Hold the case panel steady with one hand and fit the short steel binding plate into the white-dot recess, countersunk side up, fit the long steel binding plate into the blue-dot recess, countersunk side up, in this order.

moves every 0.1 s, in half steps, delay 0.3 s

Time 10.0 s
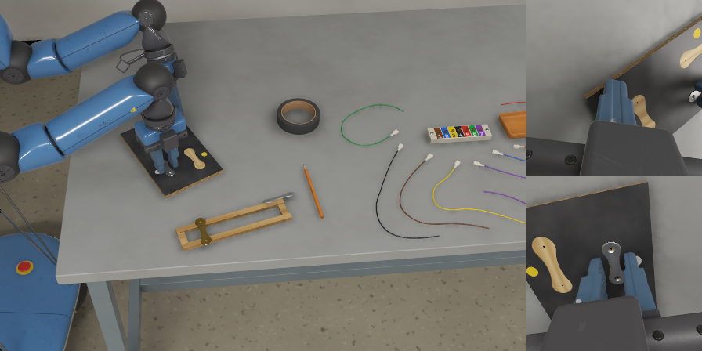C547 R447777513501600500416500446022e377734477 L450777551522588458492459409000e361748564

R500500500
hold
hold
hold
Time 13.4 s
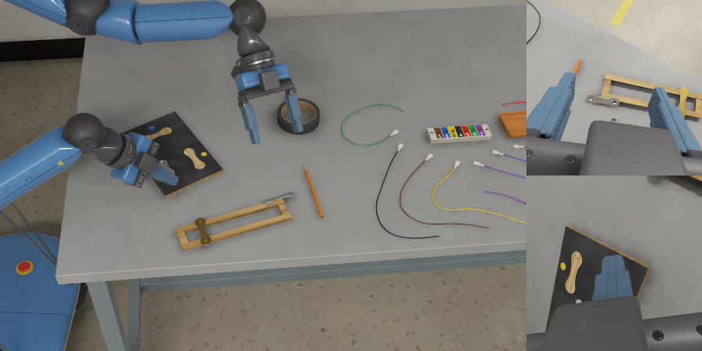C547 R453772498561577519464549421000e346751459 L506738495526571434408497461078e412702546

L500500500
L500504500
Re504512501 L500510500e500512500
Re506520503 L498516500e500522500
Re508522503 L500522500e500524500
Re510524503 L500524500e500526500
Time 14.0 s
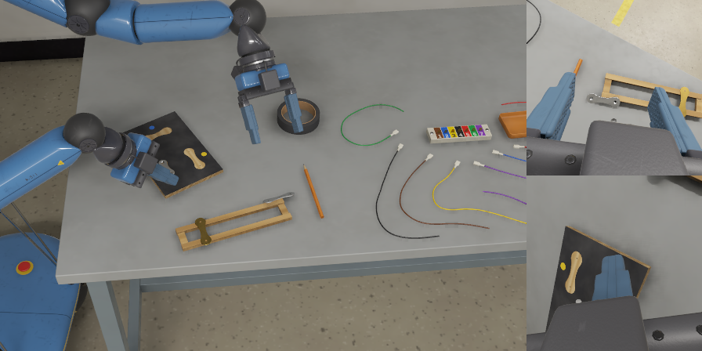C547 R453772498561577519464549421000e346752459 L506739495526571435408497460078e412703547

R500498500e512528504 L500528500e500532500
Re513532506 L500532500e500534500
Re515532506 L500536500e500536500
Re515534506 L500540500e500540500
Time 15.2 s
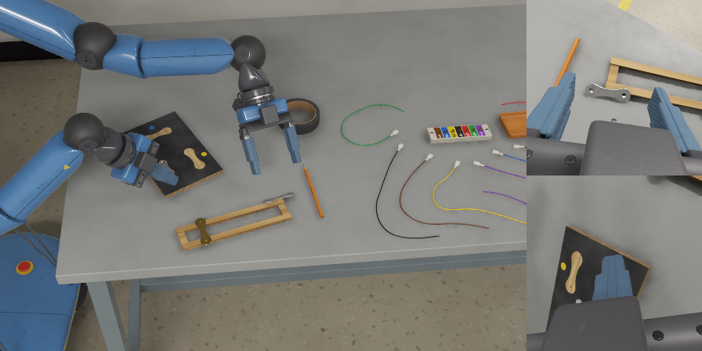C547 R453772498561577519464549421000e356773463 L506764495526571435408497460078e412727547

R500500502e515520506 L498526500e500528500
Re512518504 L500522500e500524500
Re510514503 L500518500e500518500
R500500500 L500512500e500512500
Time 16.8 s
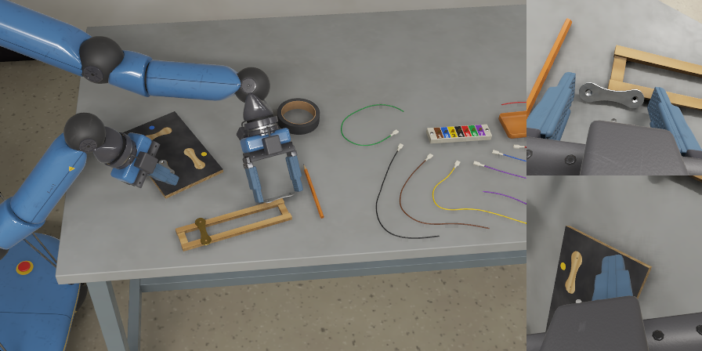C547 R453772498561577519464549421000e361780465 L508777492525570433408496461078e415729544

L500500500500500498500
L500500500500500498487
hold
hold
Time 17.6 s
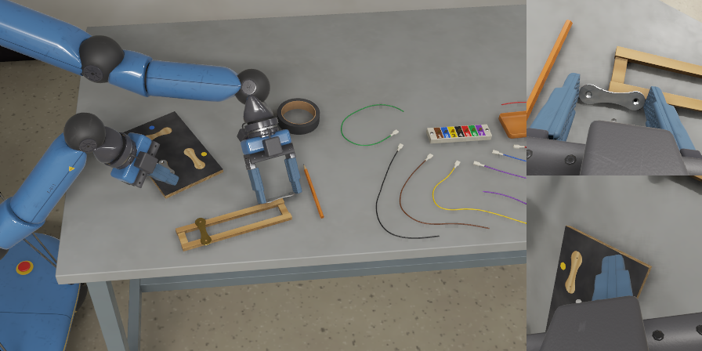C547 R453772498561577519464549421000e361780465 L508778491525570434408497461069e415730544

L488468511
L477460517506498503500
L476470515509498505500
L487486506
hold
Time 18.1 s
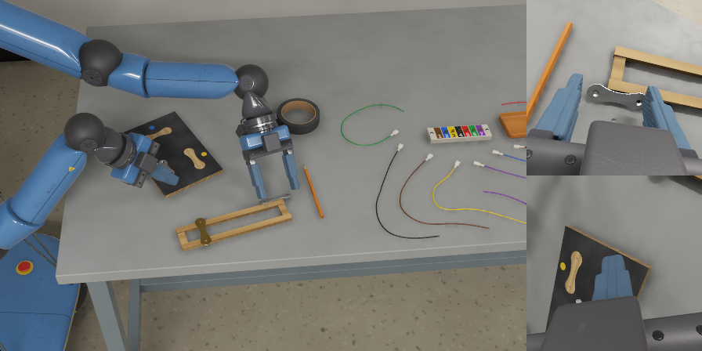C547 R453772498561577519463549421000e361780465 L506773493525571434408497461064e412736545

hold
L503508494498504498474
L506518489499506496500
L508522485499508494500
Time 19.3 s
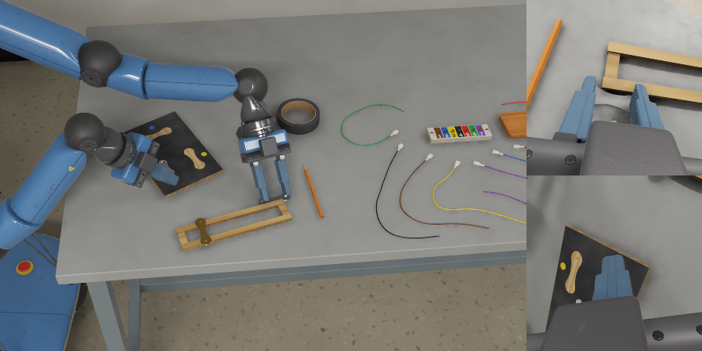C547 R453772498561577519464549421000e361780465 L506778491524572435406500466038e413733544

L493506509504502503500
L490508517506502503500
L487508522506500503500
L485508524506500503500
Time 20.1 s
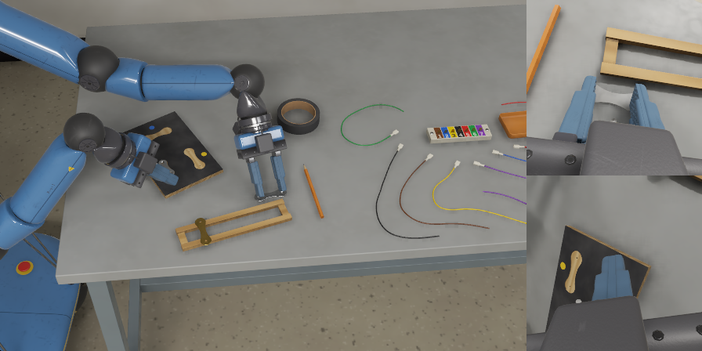C547 R453772498561577519464549421000e361780465 L503778496523574437406500466038e411739546

hold
L495506509504500503500
L490506517506500503500
L485508524506500503500
L480508530506500503500
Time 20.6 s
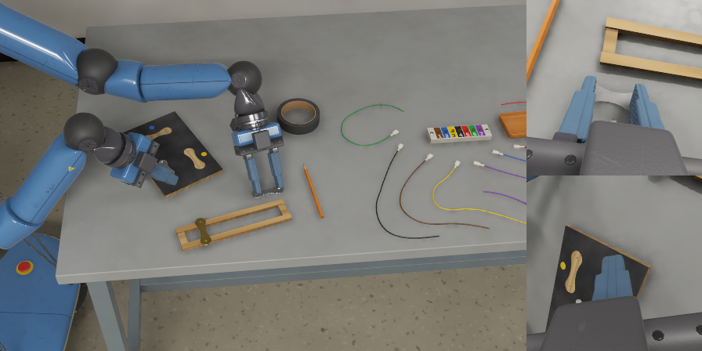C547 R453772498561577519464549421000e361780465 L502778497522575438406500466038e410740547

L482508528508500503500
L487508520
L492506513504500503500
hold
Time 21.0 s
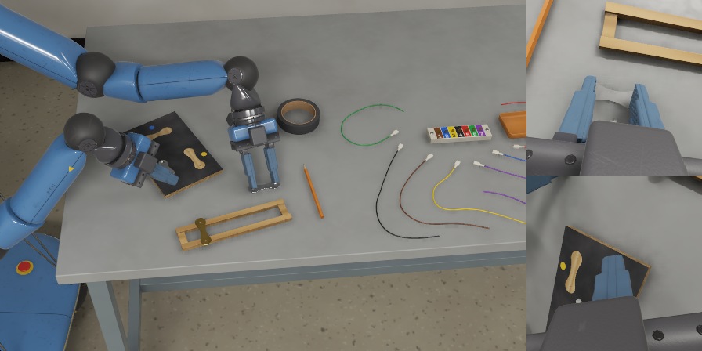C547 R453772498561577519464549421000e361780465 L499778503521578441406500466038e408745548

hold
hold
L500500502
L500494500504500501500
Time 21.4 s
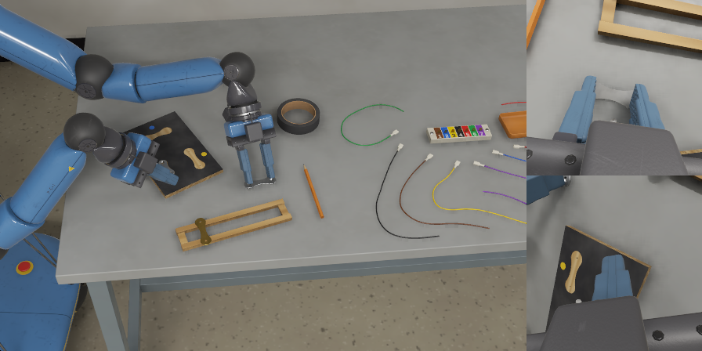C547 R453772498561577519464549421000e361780465 L498778504521579442406500466038e407746549

L504492488514506504500
L507492475521510507500
L509498467525512507500
L508506471523510507500
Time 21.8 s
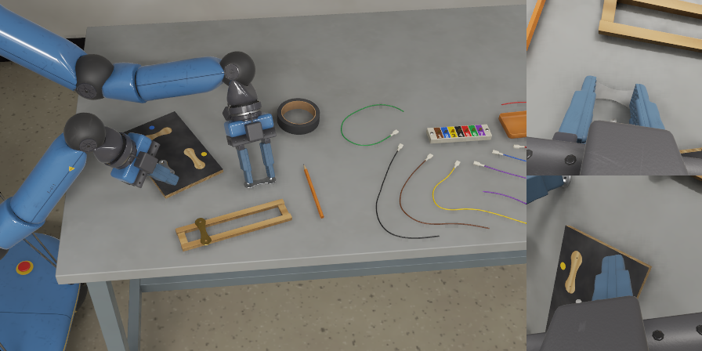C547 R453772498561577519464549421000e361781465 L498778503519582445405500468038e409743547

L504510484514506504500
L501512496
L498508502
L497504506
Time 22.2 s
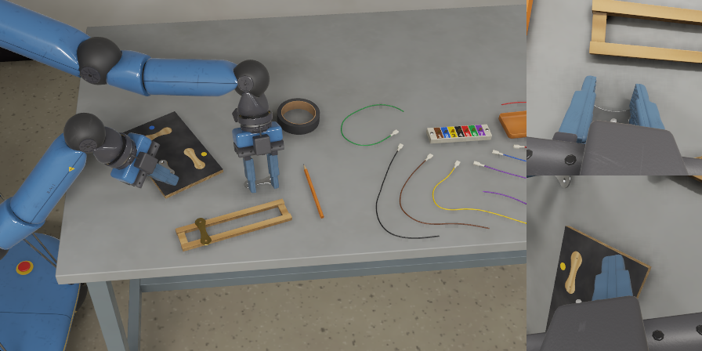C547 R453772498561577519463549421000e361780465 L500778497511590457403500475038e415726540

L497504510
L494504515
L487504524
L482504532
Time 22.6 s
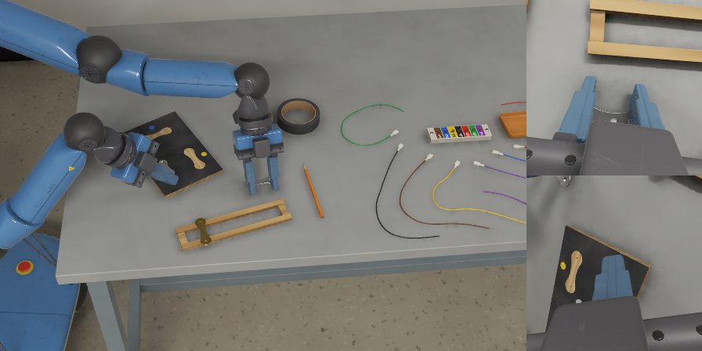C547 R453772498561577519463549421000e361780465 L499779498511590457403500475038e415728541

L479504537
L474504543
L469504546
L467504548
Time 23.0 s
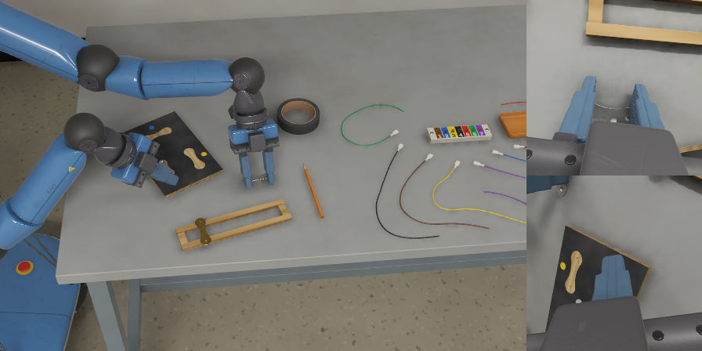C547 R453772498561577519464549421000e361780465 L495779505512589457403500475038e411737544

L467504550
L467504552
L469504552
L469504548
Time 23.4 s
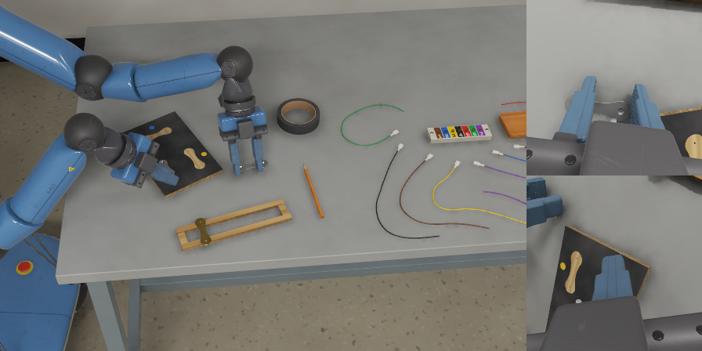C547 R453772498561577519464549421000e361780465 L490779513512589457403500475038e406748549

L474504543
L479504535
L484504528
L487502518
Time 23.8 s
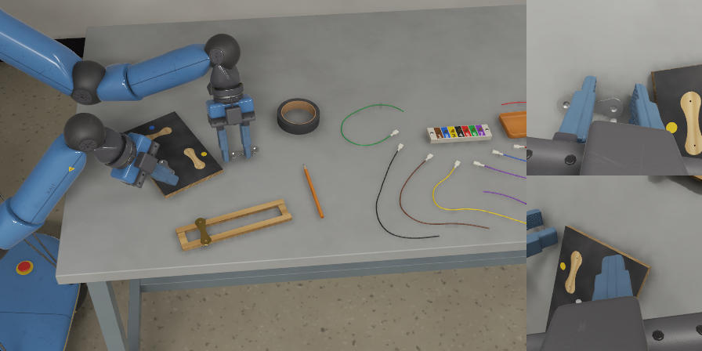C547 R453772498561577519464549421000e361780465 L483779524512589456403500474038e402754554

L492492511
L497482504504500503493
L502482500502488502500
L502488500501472504500
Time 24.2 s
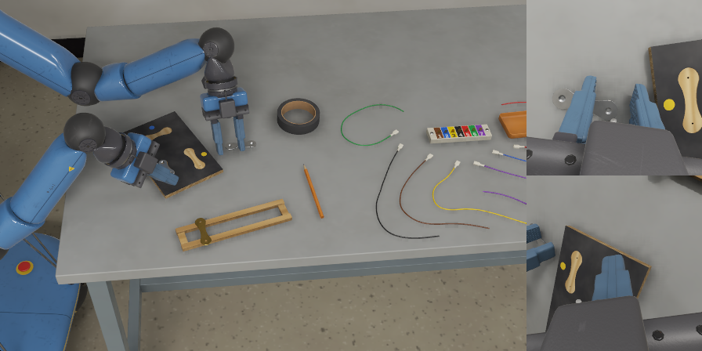C547 R453772498561577519464549421000e361780465 L481778527511590457403500474038e400756556

L502492500501458508500
L502492502501448510500
L501494504501442510500
L501494506501442510500
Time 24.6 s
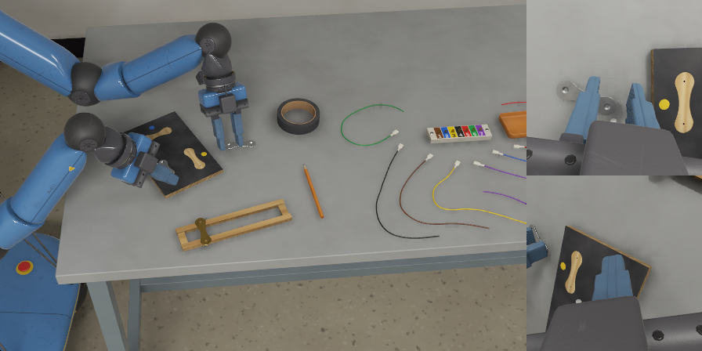C547 R453772498561577519463549421000e361780465 L482776527516590460410496456031e400756555

L499494508501442508500
L497496510503442510500
L497500510503442510500
L497500510501442510500
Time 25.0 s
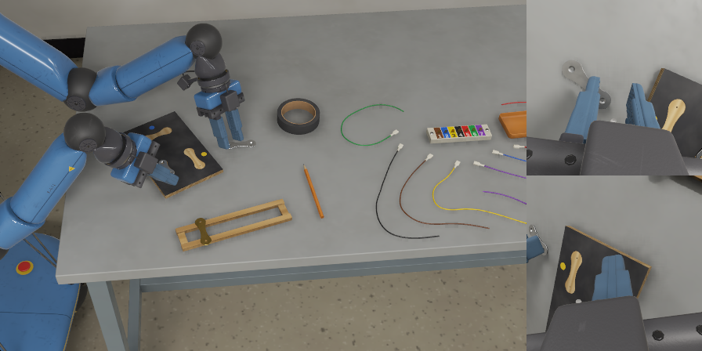C547 R453772498561577519463549421000e361780465 L482774529526592472443491418031e398759553

L495500509501442510500
L494500511501442510500
L494500511501446508500
L495500507501452508500
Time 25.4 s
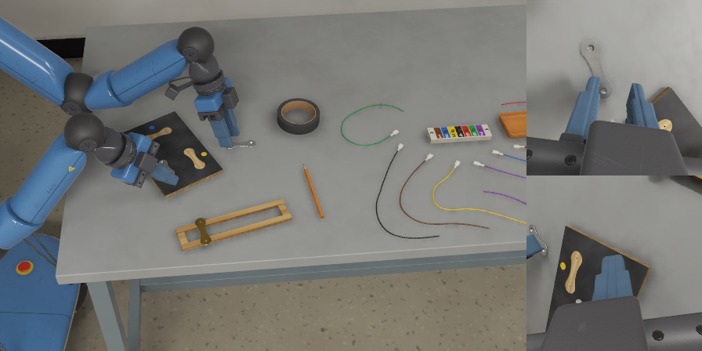C547 R453772498561577519464549421000e361780465 L481775531528595485485488402031e396760550

L495500505501460508500
L497500506501472504500
L497500504500486502500
hold
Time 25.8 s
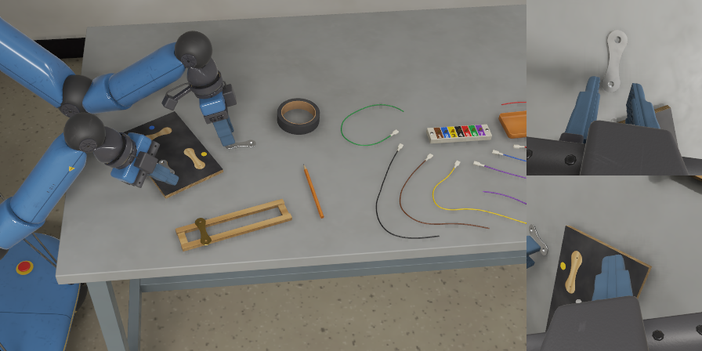C547 R453772498561577519464549421000e361780465 L480775532526596494517489402031e397759548

hold
L500500500
L502500500502500502500
R498508500 L510502499503504510500
R496518499 L518504498506510519500
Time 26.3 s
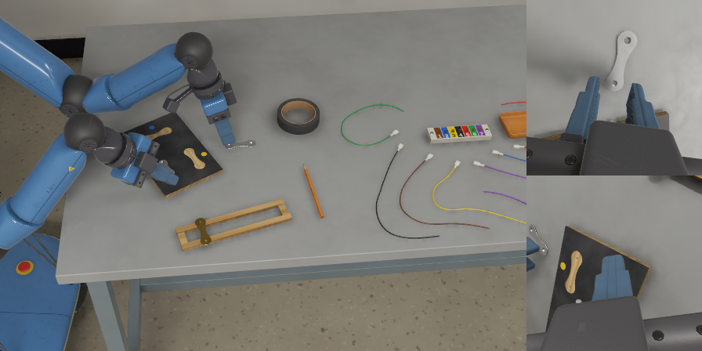C547 R453772498561577519464549421000e361780465 L480775533525597495523489403031e397759548

R498518498 L524506499507514525500
R500512498 L524510499506514527500
R500510500 L520512501505510521500
R498508502 L514514502504508515500
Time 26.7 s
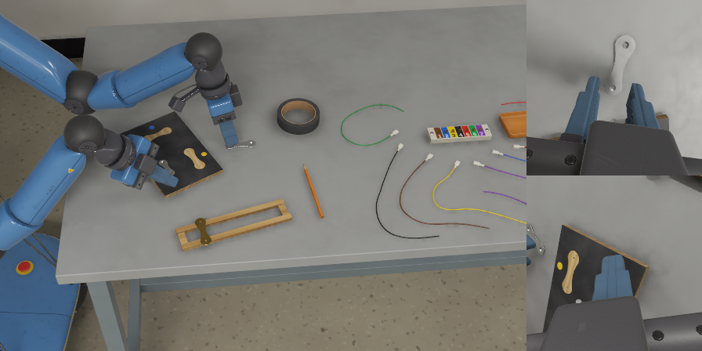C547 R452775498561577519463549421000e359781464 L482776533515599497520494402031e404750547

R498506502 L506514501
L502514500
L500514500
L500508500
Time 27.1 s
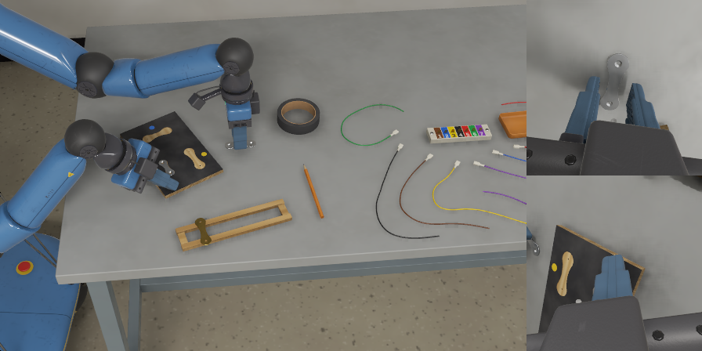C547 R453776498562576519464549421000e359782464 L486779533500600500512500401031e410740546

L500504500
L500502500500500500480
hold
hold
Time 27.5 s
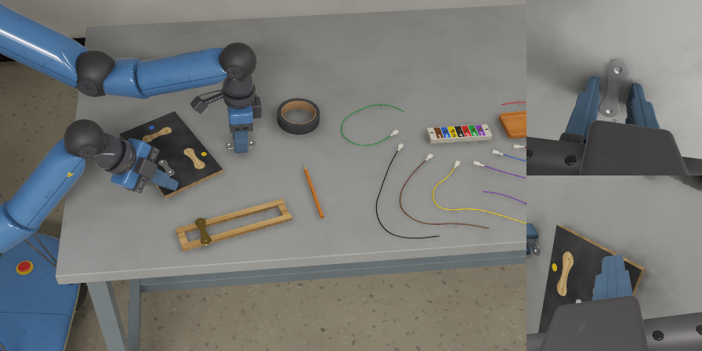C547 R452776498562576519464549421000e359782464 L486781533500600500512500401031e410741546

hold
hold
hold
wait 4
L500504500500500500495
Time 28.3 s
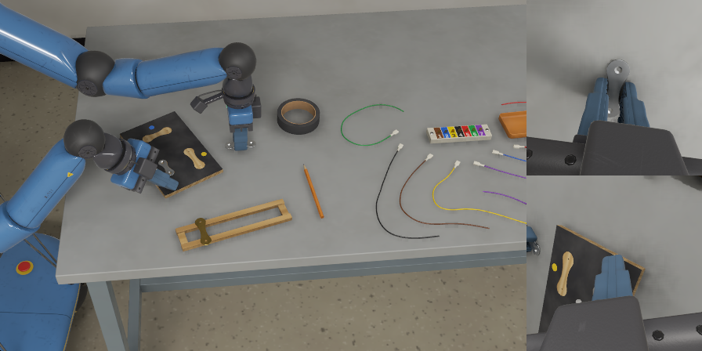C547 R452776498562576519464549421000e359782464 L486781533500600500513500401015e410741546

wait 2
L500496500
L500486500
L498478502498494488500
L492474503495486477500
L486480502493486475500
L488486502494488481500
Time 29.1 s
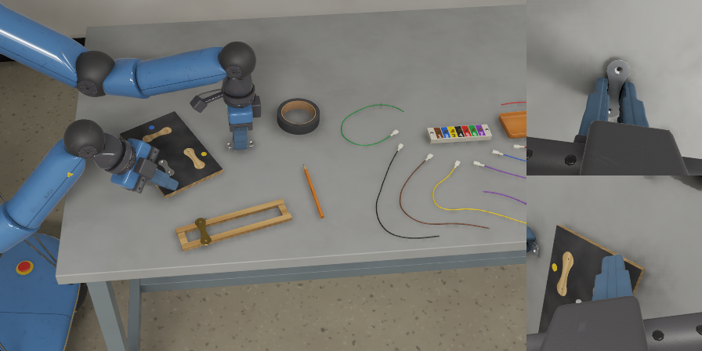C547 R452776498562576519464549421000e359782464 L486779533502600500513500401015e409743546

L492494501497494490500
hold
hold
hold
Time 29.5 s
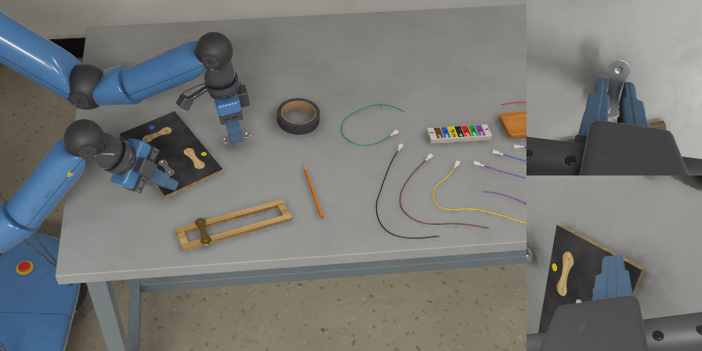C547 R452776498562576519464549421000e359782464 L484775533518598497522493403015e402753547

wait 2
R500508500
L502502500
Re492494497 Le498494502
Re488488496 Le496490501
Re487486494 Le494488501
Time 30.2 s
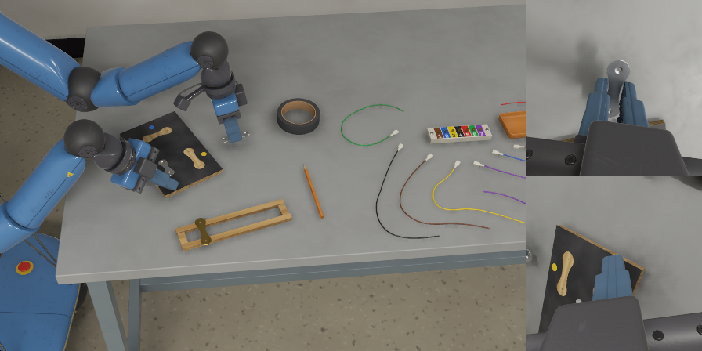C547 R452776498562576520464550421000e359782464 L483775533519598497522493403015e402753547

Re487484494 L500502500e494488501
Re485480494 Le492484501
Re483478494 Le492482503
R500510500e481474493 Le490480503
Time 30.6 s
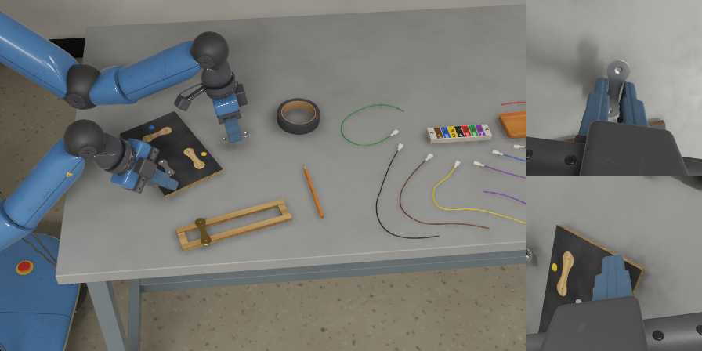C547 R452776498562576520464550421000e356779463 L484775533519598497522493403015e401750548

Re481472493 Le490476503
Re481468493 Le490474503
Re481466493 Le490472503
Re481464493 Le490470503
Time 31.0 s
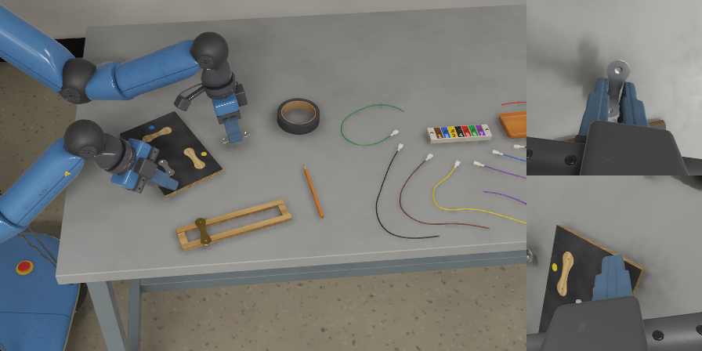C547 R453776498562576520464550421000e353773462 L483775533519598497522493403015e399745548

Re481464493 Le490470503
Re483464494 Le492470503
Re485464494 Le492470501
Re487464494 Le492468501
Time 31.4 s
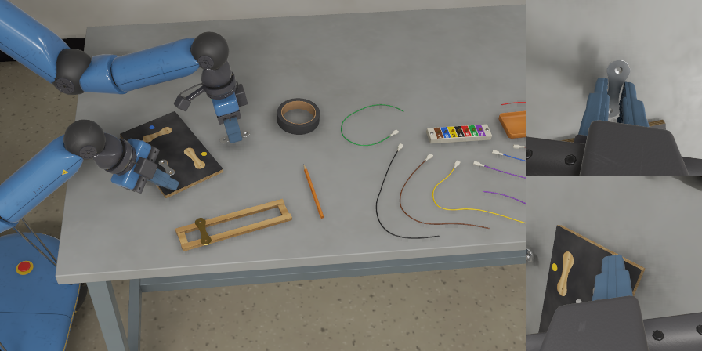C547 R453776498562576520464550421000e349765460 L484775533519598497522493403015e397739548

Re487464494 Le494468501
Re488464496 Le494468501
Re488464496 Le494468501
R498508500e490462497 Le496466501
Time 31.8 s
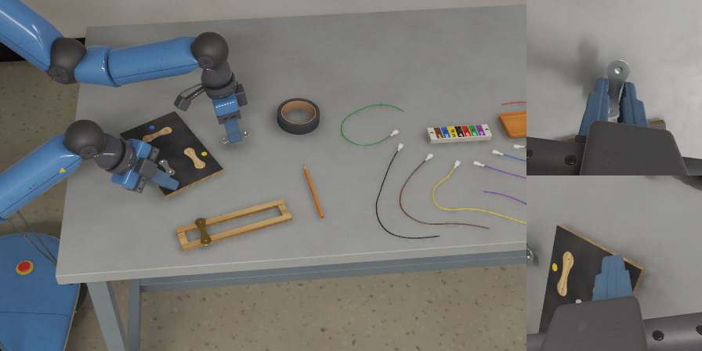C547 R453776498562576520464550421000e346757459 L484775533519598497522493403015e395732548

Re490462497 Le496464501
Re492462497 Le496464501
Re492464497 Le498464502
Re494470497 L500498500e498470500
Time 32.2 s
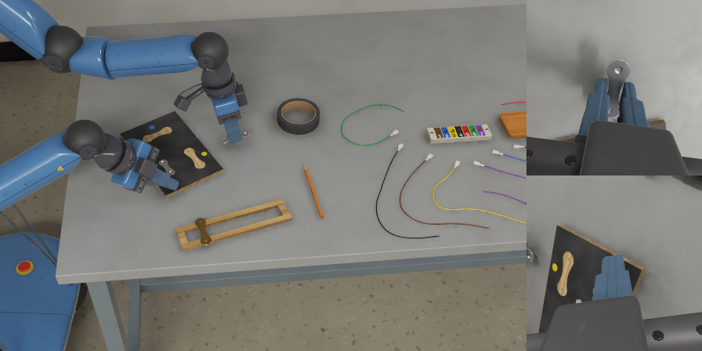C547 R453776498562576520464550421000e344748458 L483775533519598497522493403015e394724549

Re496476499 Le500476500
Re498482500 Le500482500
hold
Re498492500 Le500490500
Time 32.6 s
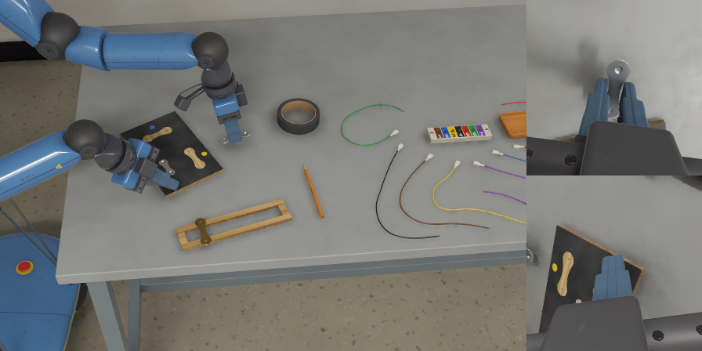C547 R453776498562576520464550421000e343742458 L483775533519598497522493403015e394717549

hold
hold
hold
hold
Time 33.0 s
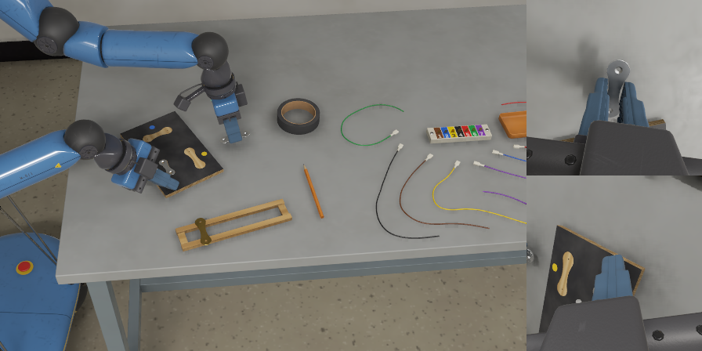C547 R453776498562576520464550421000e342739458 L483775533519598497522493403015e394715549

L475496505499494504500
L449492507499488506500
L422492510501482510500
L405492513500478512500
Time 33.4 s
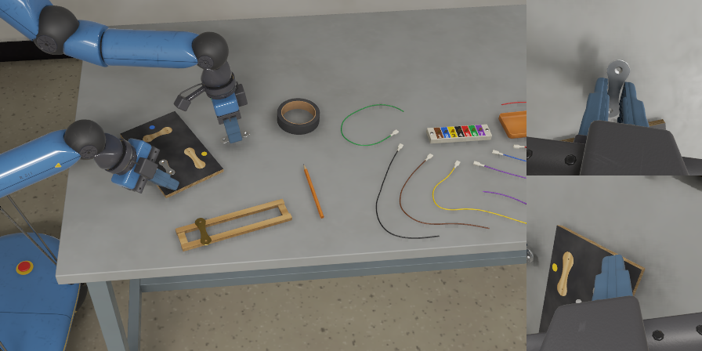C547 R453776498562576520464550421000e342739458 L481775534518598497524493403015e392717549

L397492514500476514500
L397494514500476516500
L403498513500478514500
L412504510500480512500
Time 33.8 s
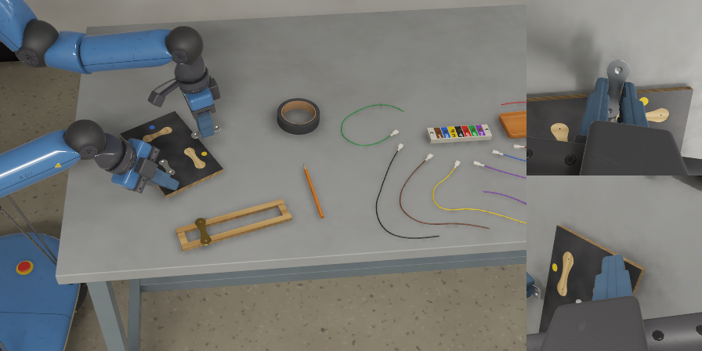C547 R453776498562576520464550421000e342739458 L462773536511599499539495408015e378727551

L428510508500484512500
L449512505501490508500
L473508502501494504500
hold
